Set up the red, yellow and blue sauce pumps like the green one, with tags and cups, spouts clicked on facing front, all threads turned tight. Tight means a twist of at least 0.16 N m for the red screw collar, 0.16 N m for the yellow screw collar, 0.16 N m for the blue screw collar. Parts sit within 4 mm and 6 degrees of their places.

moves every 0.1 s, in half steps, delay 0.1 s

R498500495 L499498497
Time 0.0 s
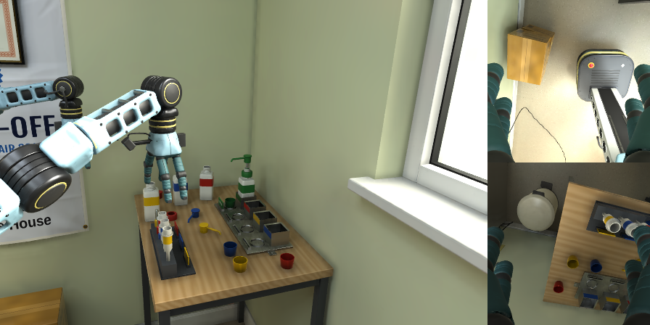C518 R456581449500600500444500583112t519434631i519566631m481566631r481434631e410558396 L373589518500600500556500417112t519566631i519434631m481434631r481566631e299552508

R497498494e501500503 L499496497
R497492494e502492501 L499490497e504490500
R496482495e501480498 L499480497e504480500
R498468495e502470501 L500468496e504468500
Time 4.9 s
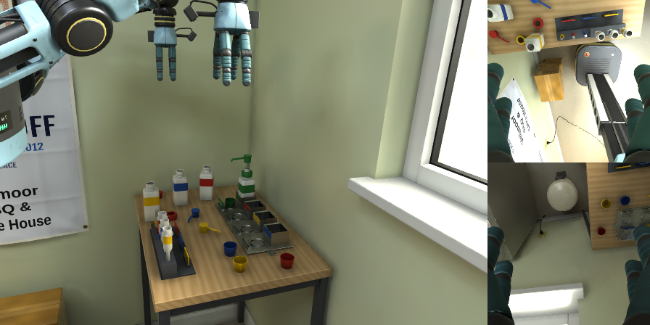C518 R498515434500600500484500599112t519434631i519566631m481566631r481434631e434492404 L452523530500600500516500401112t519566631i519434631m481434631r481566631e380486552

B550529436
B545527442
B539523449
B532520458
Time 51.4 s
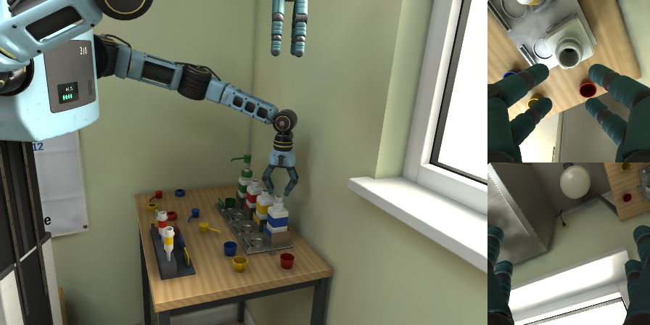C518 R518501417500600500508500600112t519434631i519566631m481566631r481434631e449478404 L532609520498600500598501482034t519525631i519475631m481476631r481525631e461528535

L429500481501494498500
L387502470500490500500
L363502464500488500500
L350502459499488502500
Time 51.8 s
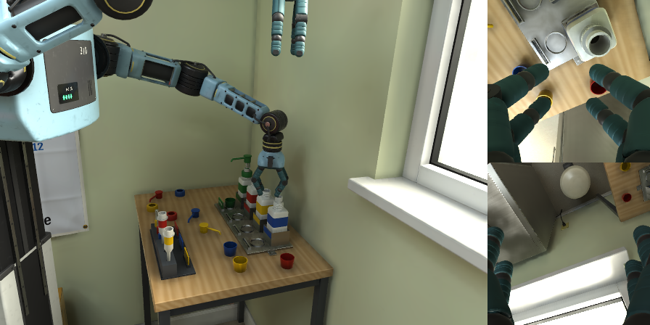C518 R518501417500600500508500600112t519434631i519566631m481566631r481434631e449477404 L518609516500600501599500486035t519526631i519475631m481474631r481526631e455526550

L344504457499488502500
L343504456499488502500
L343504456499486502500
L345504455499486502500e461496540
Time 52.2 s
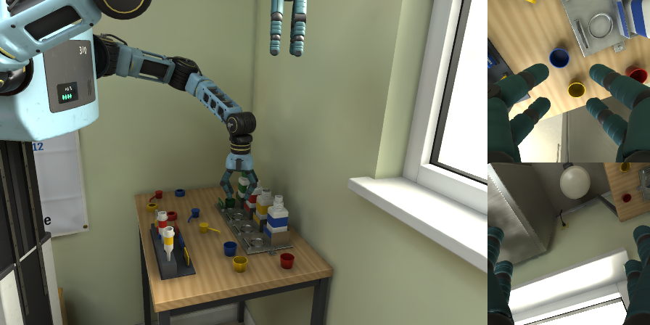C518 R518501417500600500508500600112t519434631i519566631m481566631r481434631e449477404 L494610510500600501600500493035t519526631i519475631m481474631r481526631e446524561

L344504457499486502500e465500532
L344506457499488502500e472504524
L343506456499488502500
L345506455499488502500
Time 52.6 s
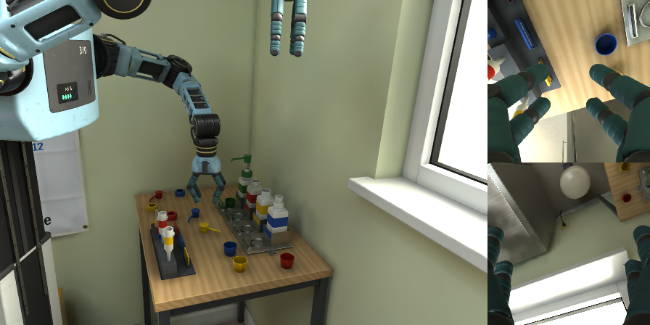C518 R518501417500600500508500600112t519434631i519566631m481566631r481434631e449478404 L469611503501600501600499500035t519526631i519475631m481474631r481526631e440525566

L349504457499486502500
L367504462499488502500
L390502469499490502500
L430500479
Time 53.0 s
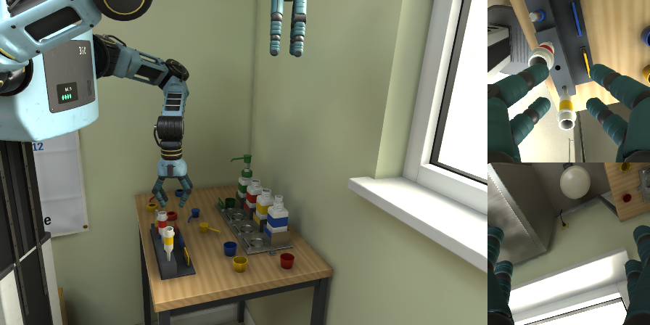C518 R518501417500600500508500600112t519434631i519566631m481566631r481434631e449478404 L447612497501600500600499507035t519526631i519475631m481474631r481526631e438529567

L463500489
hold
hold
hold
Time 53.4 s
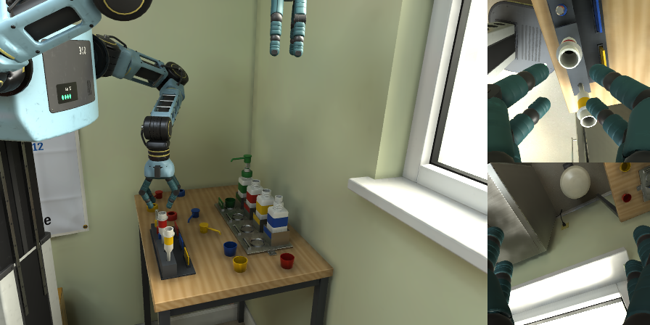C518 R518501417500600500508500600112t519434631i519566631m481566631r481434631e449478404 L442612495500600500600500508035t519526631i519475631m481474631r481526631e438530567

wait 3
L499500497
hold
hold
L498500499
hold
hold
L496522498
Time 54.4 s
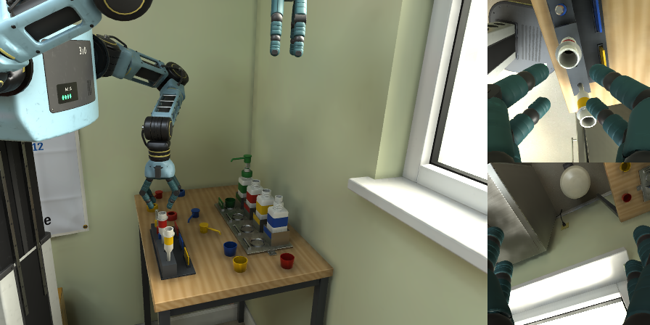C518 R518501417500600500508500600112t519434631i519566631m481566631r481434631e449478404 L443612495500600500600500508035t519526631i519475631m481474631r481526631e438530567

L497544496e511516483
L497560496e513522480
L497558496t500495500i500505500m500506500r500495500
L497542496
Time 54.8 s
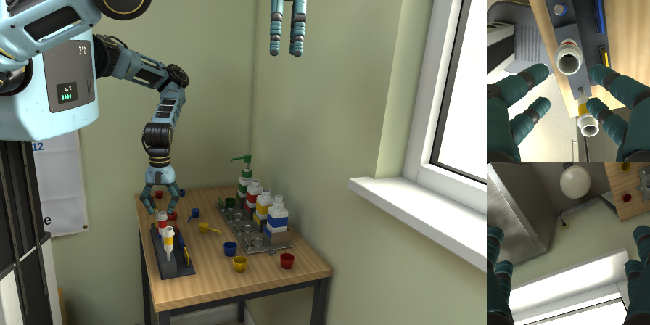C518 R518501417500600500508500600112t519434631i519566631m481566631r481434631e449478404 L442619495500600500600500508035t519526631i519475631m481474631r481526631e439533564

L496524498t500495500r500495500
Lt500498500m500502500r500498500
Lt500490497i500515495m500516495r500484495
L498500499t500498500i500503500m500503500r500497500
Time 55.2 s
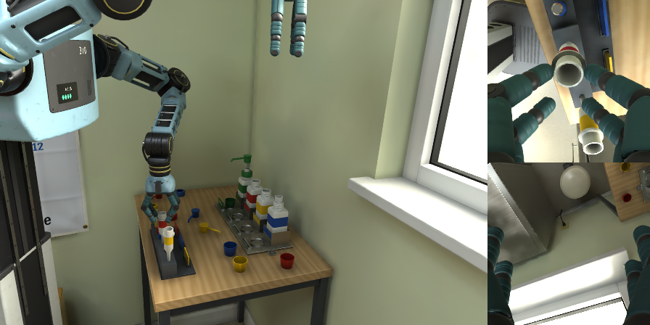C518 R518501417500600500508500600112t519434631i519566631m481566631r481434631e449478404 L442623495500600500600500508025t519520631i519479631m481479631r481521631e439535563

Lt500489496i500516494m500516494r500484494
Lt500482492i500527487m500522488r500478488
Li500526488m500521489r500479489
Lt500487495i500520492m500509496r500492496
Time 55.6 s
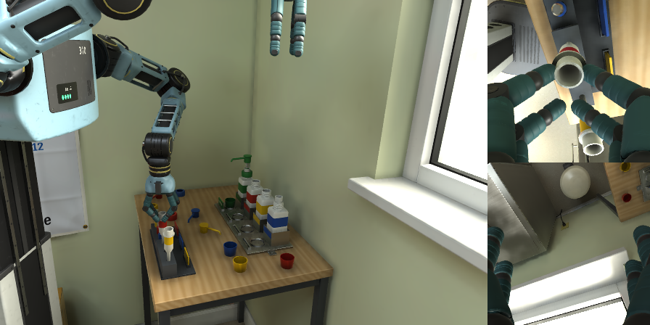C518 R518501417500600500508500600112t519434631i519566631m481566631r481434631e449478404 L442624495500600500600500508018t519517630i519483630m481494626r481506626e439535563

L498494499t500491497i500516494m500503499r500497499
L498474499t500493499i500512496m500500501r500500501
L498450499t500495499i500510497m500498501r500502502
L496432498t500495499i500507498m500496502r500504502
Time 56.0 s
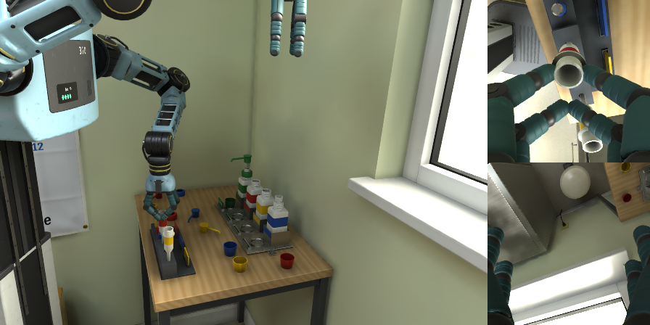C518 R518501417500600500508500600112t519434631i519566631m481566631r481434631e449478404 L443620495500600500600500508019t519518631i519482630m481493627r481507627e439533564

L499420502t500496499i500506499m500495502r500505502
L516412517t500497500i500504499m500495502r500506502
L537406537t500498500i500504499m500495502r500505502
L562408562i500503499r500504501
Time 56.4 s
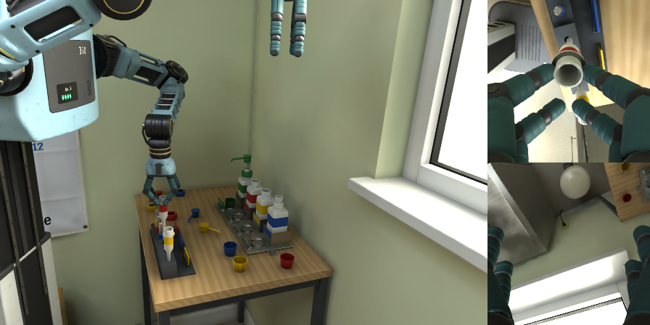C518 R518501417500600500508500600112t519434631i519566631m481566631r481434631e449478404 L445607497500600500600500508021t519518631i519481631m481488629r481513629e436527569

L584414580t500498499m500497501r500503501
L596420593
L602424599t500499499i500502499m500498500r500502500
L604430602r500502500
